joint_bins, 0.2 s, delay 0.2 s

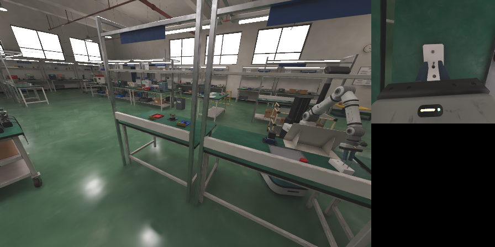R joints 9 34 109 1 22 0, 615 -87 905, 25 -4 -97, -16 -99 0, 25. Torso joints 517. Base. Camera 1557 -1317 1492, -93 -8 -37, -10 99 3

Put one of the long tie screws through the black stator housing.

128 128 128 128 128 128 1 128 128 128 128
